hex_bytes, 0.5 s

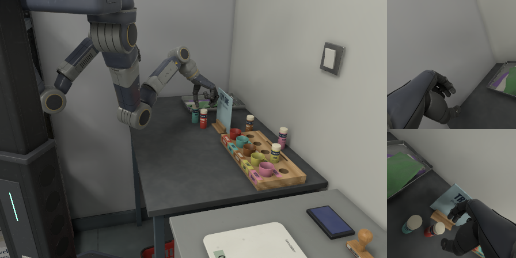R 59 473 1220, 2 100 -5, 96 0 28, 44, tips 15 17 124, 24 76 125, 7 76 126, -10 40 66, -21 39 60. L -249 339 1374, 31 89 34, -20 41 -89, 28, tips 15 -25 125, 21 -68 126, 4 -68 125, -12 -69 121, -27 -71 109. Base. Camera 1451, 1 44 90, 100 -3 0

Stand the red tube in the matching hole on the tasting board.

89080E97A8008008008B68008008008008008008008008008008008008008008008038037FD800800800B4A800800800800800800800800800800800800800800800800800800
